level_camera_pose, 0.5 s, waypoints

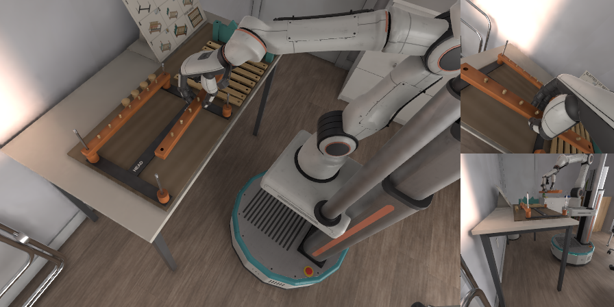R -53 634 599, -1 100 1, -90 -2 44, 24, tips 21 44 176, 34 89 178, 10 90 177, -14 61 79, -31 59 72. Base. Camera 1617, 7 84 54, 100 -8 0
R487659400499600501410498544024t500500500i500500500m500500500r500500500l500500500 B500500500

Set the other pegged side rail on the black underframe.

R487654381500600500412500547009t504532489i497485495m499485494l501500500
